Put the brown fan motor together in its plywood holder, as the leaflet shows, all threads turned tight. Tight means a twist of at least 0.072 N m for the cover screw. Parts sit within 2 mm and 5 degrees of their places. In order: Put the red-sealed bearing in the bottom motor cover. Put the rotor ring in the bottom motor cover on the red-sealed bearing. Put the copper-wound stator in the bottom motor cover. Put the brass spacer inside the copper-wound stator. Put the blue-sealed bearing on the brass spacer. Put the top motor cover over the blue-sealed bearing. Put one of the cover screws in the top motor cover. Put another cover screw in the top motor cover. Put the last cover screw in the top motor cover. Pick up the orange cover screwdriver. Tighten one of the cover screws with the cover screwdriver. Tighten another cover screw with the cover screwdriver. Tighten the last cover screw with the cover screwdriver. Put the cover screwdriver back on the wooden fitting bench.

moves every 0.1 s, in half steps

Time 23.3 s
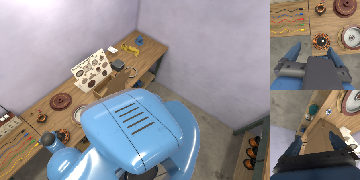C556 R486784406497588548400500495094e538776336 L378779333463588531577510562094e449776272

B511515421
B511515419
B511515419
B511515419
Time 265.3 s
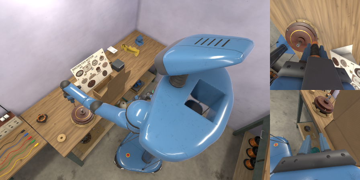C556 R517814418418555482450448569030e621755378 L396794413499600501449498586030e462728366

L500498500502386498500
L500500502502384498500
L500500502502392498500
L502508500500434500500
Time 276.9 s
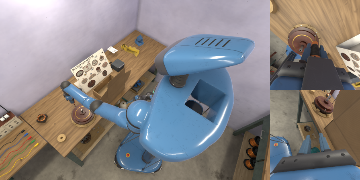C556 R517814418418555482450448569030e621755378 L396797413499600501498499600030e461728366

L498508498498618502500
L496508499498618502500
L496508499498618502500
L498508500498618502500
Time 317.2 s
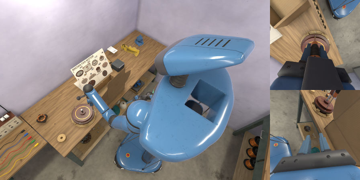C556 R517814418418555482450448569030e621755378 L437797409498600501511501401030e492757353

L500508500502620502500
L500508502500612502500
L500508502500570500500
hold
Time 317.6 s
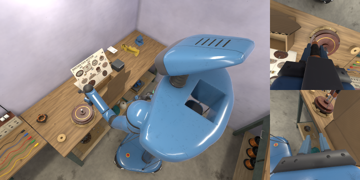C556 R517814418418555482450448569030e621755378 L437797409498600501450500413030e492757353

hold
hold
L500498500502494500500
L500490500502478498500
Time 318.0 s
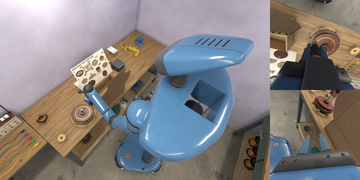C556 R517814418418555482450448569030e621755378 L437796408498600501454500411030e493757353

L500488502502440498500
L500492502502404498500
L502496500502390498500
L500498500500386498500
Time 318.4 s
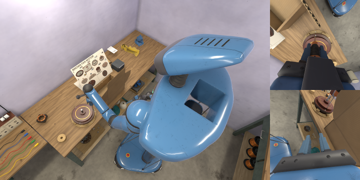C556 R517814418418555482450448569030e621755378 L437795409498600502523503403030e492757353

L500500500501386496500
L500500500502386498500
L500500500502386498500
L500498500500386498500
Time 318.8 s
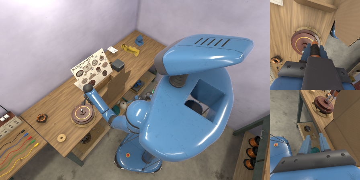C556 R517814418418555482450448569030e621755378 L437795409498600502589502455030e492757353

L500498500501384496500
L500500500503384496500
L500500498502386498500
L500498498502386498500
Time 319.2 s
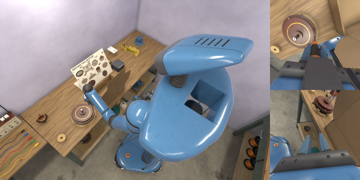C556 R517814418418555482450448569030e621755378 L437795409498600502592501540030e492757353

L500498500502386498500
L500500500500386498500
L500500500501386496500
L500498500503386496500
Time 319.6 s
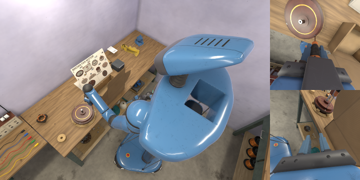C556 R517814418418555482450448569030e621755378 L437795409499600502529499596030e492757353

L500498498502386498500
L502500498502384498500
L502500500502384498500
L500498500500386498500
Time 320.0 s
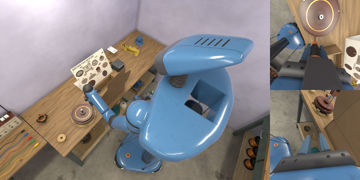C556 R517814418418555482450448569030e621755378 L437795409498600502445497583030e492757353

L500498500500386498500
L500500500502394498500
L502510500502434498500
L500516500500484500500
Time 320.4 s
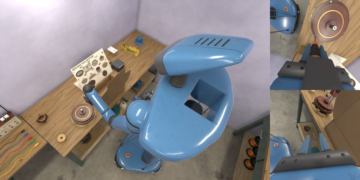C556 R517814418418555482450448569030e621755378 L437796409499600502407498536030e492757353

L500512498500546502500
L500510500500594502500
L498508500500614502500
L498508500498618502500
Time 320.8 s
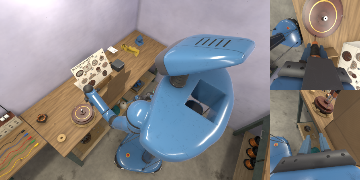C556 R517814418418555482450448569030e621755378 L437797408498600502451497587030e493757352

L498508502498618502500
L498508502498618502500
L498508500500618502500
L500508500500618502500
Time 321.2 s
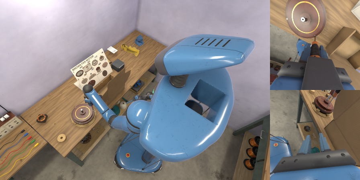C556 R517814418418555482450448569030e621755378 L437797408499600502536499593030e492757353

L500508502499618504500
L500508502499620504500
L498508502500620502500
L498508502500618502500
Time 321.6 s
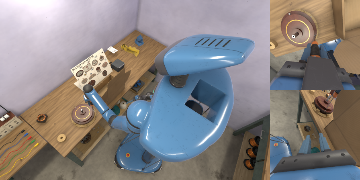C556 R517814418418555482450448569030e621755378 L437797408499600501595501531030e492757353

L498508502500618502500
L500508502499620504500
L500508502499620504500
L500508502500618502500
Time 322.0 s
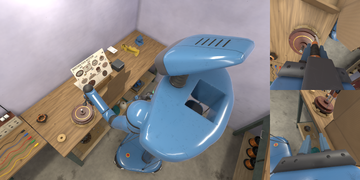C556 R517814418418555482450448569030e621755378 L437797409499600501584502446030e492757353

L500508502500618502500
L500508502502618502500
L500508502502618502500
L500508502500620502500
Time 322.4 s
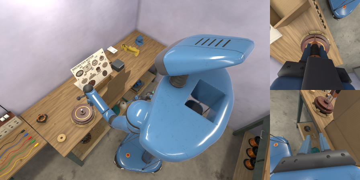C556 R517814418418555482450448569030e621755378 L437797409498600501511501401030e492757353

L500508502500620502500
L500508502500610500500
L500508500502570500500
hold
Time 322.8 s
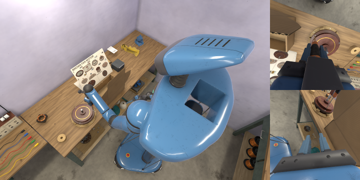C556 R517814418418555482450448569030e621755378 L437797409498600501450500413030e493757353

hold
L500508502
hold
L500498502502492498500
L500490502502478498500
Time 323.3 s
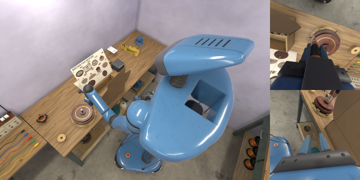C556 R517814418418555482450448569030e621755378 L437797408498600501452500412030e493757353

L500488502502442498500
L500494500502404498500
L502498500502388498500
L502498500500386498500
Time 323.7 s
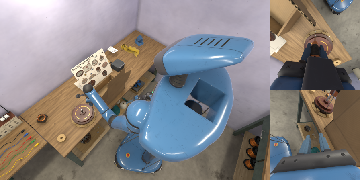C556 R517814418418555482450448569030e621755378 L437796409498600502513502401030e493757353

L500498500501386496500
L498500500503386496500
L498500500502386498500
L500498500500386498500
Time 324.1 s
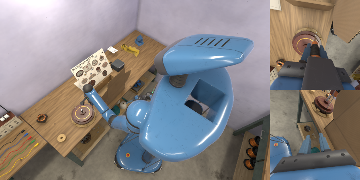C556 R517814418418555482450448569030e621755378 L437796409499600502584502446030e492757353

L500498500500386498500
L500498500502386498500
L500500500502386498500
L500500498503384496500
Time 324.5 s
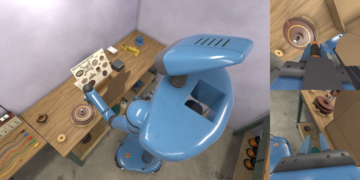C556 R517814418418555482450448569030e621755378 L437795409498600502596501529030e492757353

L500498498503384496500
L500498500500386498500
L500500500500386498500
L502500500502386498500
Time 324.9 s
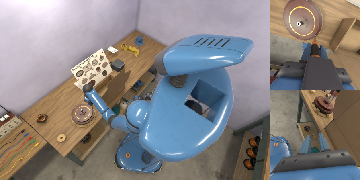C556 R517814418418555482450448569030e621755378 L437795409499600502539499592030e492757353

L502500498502386498500
L500498498502386498500
L500498500502384498500
L500500500503386496500
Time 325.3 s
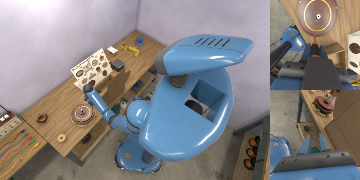C556 R517814418418555482450448569030e621755378 L437795409498600502454498589030e492757353

L502500500503386496500
L500500500502394498500
L500508500500434500500
L502516500500484500500
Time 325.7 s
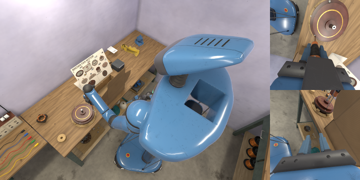C556 R517814418418555482450448569030e621755378 L437796409498600502407498537030e492757353

L502512500500544500500
L500510500500594502500
L498508500498614502500
L498508500498618502500
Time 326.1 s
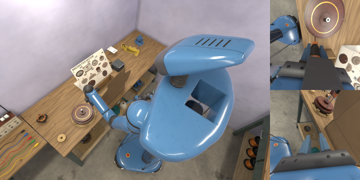C556 R517814418418555482450448569030e621755378 L437797409498600502441497581030e493757353

L498508500498618502500
L498508500500618502500
L498510500500620502500
L498510502500620502500
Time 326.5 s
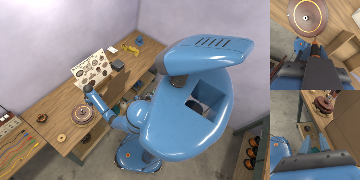C556 R517814418418555482450448569030e621755378 L437797408499600502525498597030e492757353

L500510502499618504500
L500510502499618504500
L498510502499620504500
L498510502500618502500
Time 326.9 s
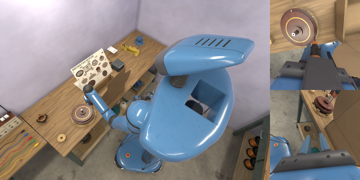C556 R517814418418555482450448569030e621755378 L437797409499600502591500541030e492757353

L498510502500618502500
L500510502499620504500
L500510502499620504500
L498510502500618502500
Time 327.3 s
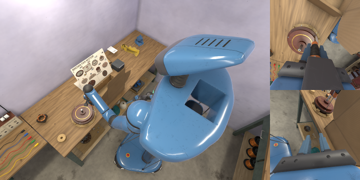C556 R517814418418555482450448569030e621755378 L437797409499600501589502455030e492757353

L498510502500618502500
L500510502502618502500
L500510502502618502500
L500510502502618502500
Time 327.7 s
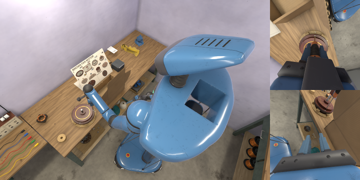C556 R517814418418555482450448569030e621755378 L437797409499600501522501403030e492757353

L500510502502620502500
L500510502502612502500
L500510502502570500500
hold
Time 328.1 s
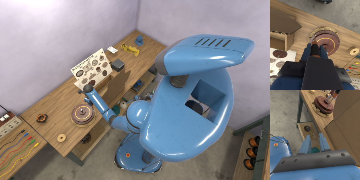C556 R517814418418555482450448569030e621755378 L437797409498600501451500413030e492757353

hold
hold
L500500502502494498500
L502492502502478498500
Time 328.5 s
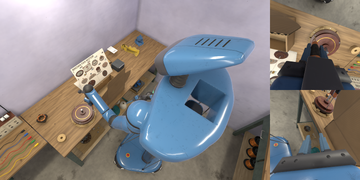C556 R517814418418555482450448569030e621755378 L437797409498600501452500412030e493757353

L502490502502440498500
L500492502502406498500
L500496498502390498500
L500498498502386498500
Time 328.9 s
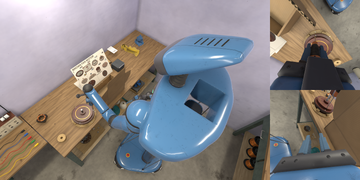C556 R517814418418555482450448569030e621755378 L437796409498600502512502401030e492757353

L500500500500384498500
L500500500501386496500
L500498502502386498500
L498498500502386498500
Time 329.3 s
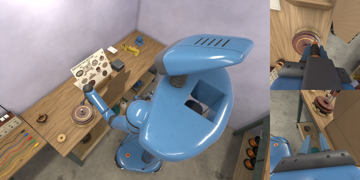C556 R517814418418555482450448569030e621755378 L437796409498600502584502446030e492757353

L500500500502386498500
L500500498501384496500
L500498498501384496500
L500498500502386498500
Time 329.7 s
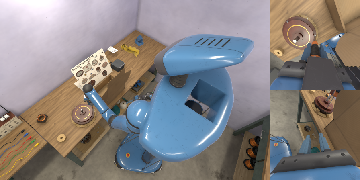C556 R517814418418555482450448569030e621755378 L437796409499600502595501530030e492757353

L500500500502386498500
L500500500502386498500
L500498500502386498500
L502498500503386496500
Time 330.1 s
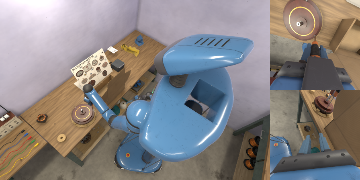C556 R517814418418555482450448569030e621755378 L437796409498600502539499592030e492757353

L502500498503386496500
L500500498500384498500
L500498500500384498500
L500498500502386498500
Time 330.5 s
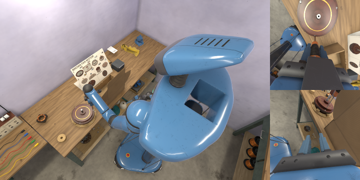C556 R517814418418555482450448569030e621755378 L437796409499600502454498589030e492757353

L500500500502386498500
L502502500502394498500
L502508500502434498500
L500516500500484500500
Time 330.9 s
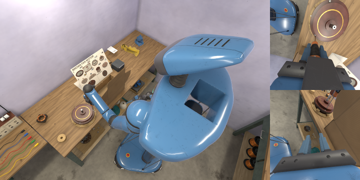C556 R517814418418555482450448569030e621755378 L437797409499600502407498537030e493757353

L500514500500542500500
L500510500500586502500
L500510500500606502500
L498510500498610502500
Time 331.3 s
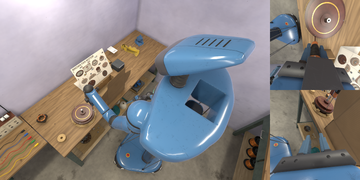C556 R517814418418555482450448569030e621755378 L437797409498600502438497578030e493757353

L498510500498610502500
L498510500500608502500
L498510500500610502500
L498510502500610502500
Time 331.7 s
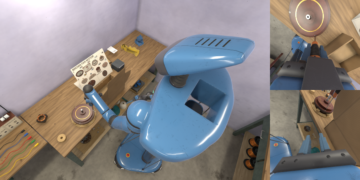C556 R517814418418555482450448569030e621755378 L437797408499600502515498599030e492757353

L498510502500610502500
L498510502500610502500
L500510502499610504500
L500510502499610504500
